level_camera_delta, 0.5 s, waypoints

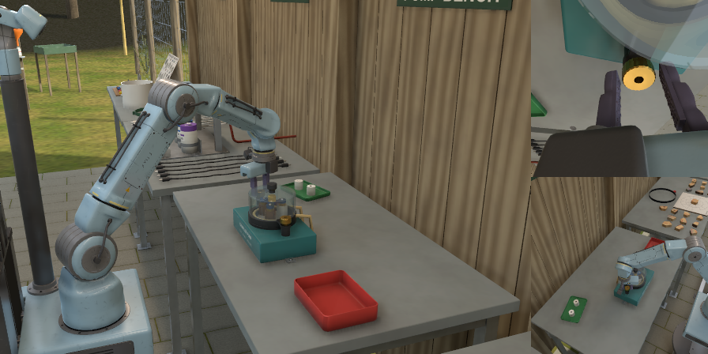R -11 556 1533, 0 100 0, -71 0 -70, 36. Base. Camera 671, 0 32 95, 100 1 0

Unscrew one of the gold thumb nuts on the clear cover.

R504500482501626500500
